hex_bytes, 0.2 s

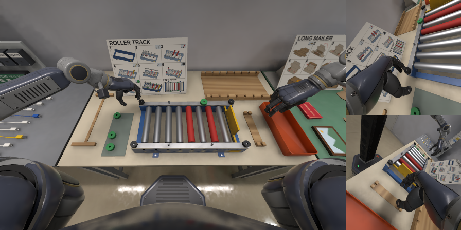R 431 409 292, 0 100 0, -98 0 -18, 40, tips 14 19 124, 23 74 125, 6 74 126, -10 40 66, -21 39 60. L -196 431 373, 0 100 1, -76 0 -65, 51, tips 15 -14 124, 24 -80 125, 7 -80 125, -10 -40 66, -21 -39 60. Base. Head 0 56. Camera 563, 0 83 56, 100 0 0

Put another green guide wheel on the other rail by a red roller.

8008008008008008009468008008008008008008008008008008008008008008006A99F3836800800800781800800800800800800800800800800800800800800800800800800800800
